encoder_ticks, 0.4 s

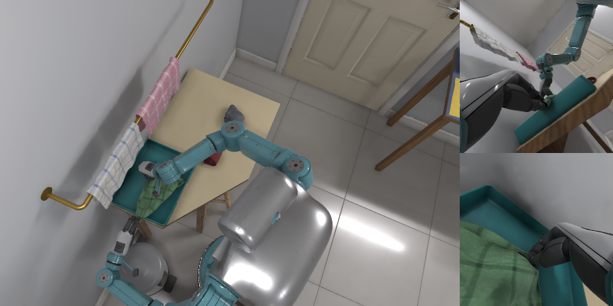R joints 74 14 -83 88 29 -79 76, 564 -12 821, 0 0 -100, 100 1 0, 0, tips 14 41 125, 22 51 126, 5 52 125. L joints 19 24 -5 76 129 -75 -99, 481 161 847, 27 -87 -42, -13 40 -91, 0, tips 15 -41 126, 21 -54 127, 4 -48 126. Torso joints 258. Base. Camera 122 270 2213, 16 -38 -91, -82 -57 10
2889,2207,1107,3052,2381,1145,2909,0,14,41,125,22,51,126,5,52,125,2268,2319,1986,2909,3512,1193,919,0,15,-41,126,21,-54,127,4,-48,126,258,0,0,2048

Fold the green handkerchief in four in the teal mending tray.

2893,2217,1111,3072,2380,1142,2909,0,16,54,121,20,41,123,5,47,123,2238,2328,1994,2970,3494,1250,948,0,17,-58,120,20,-41,122,5,-43,123,258,0,0,2048
